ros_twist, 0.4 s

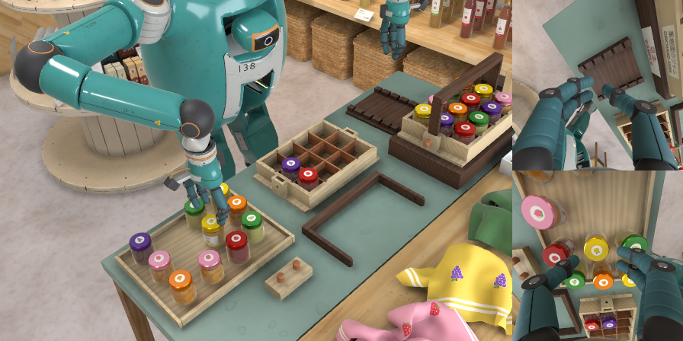R 403 -376 903, -3 0 -100, -100 6 3, 53, tips 0 -36 146, 12 35 146, -12 35 146. L 340 296 961, -1 0 -100, 87 -50 -1, 12, tips 0 15 146, 12 -14 147, -12 -14 146. Base. Camera 1131 -807 1711, -60 46 -65, 66 74 -8

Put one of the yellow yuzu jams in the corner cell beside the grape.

right_twist: {linear: {x: 0.001, y: -0.007, z: 0.000}, angular: {x: 0.00, y: 0.00, z: 0.01}}
right_gripper: {position: 0.054}
right_thumb: {thumb_x: 0.000, thumb_y: 0.000, thumb_z: 0.000}
right_index: {index_x: 0.000, index_y: 0.000, index_z: 0.000}
right_middle: {middle_x: 0.000, middle_y: 0.000, middle_z: 0.000}
left_twist: {linear: {x: 0.000, y: 0.000, z: 0.000}, angular: {x: 0.00, y: 0.00, z: 0.00}}
left_gripper: {position: 0.012}
left_thumb: {thumb_x: 0.000, thumb_y: 0.000, thumb_z: 0.000}
left_index: {index_x: 0.000, index_y: 0.000, index_z: 0.000}
left_middle: {middle_x: 0.000, middle_y: 0.000, middle_z: 0.000}
cmd_vel: {linear: {x: 0.000, y: 0.000}, angular: {z: 0.000}}
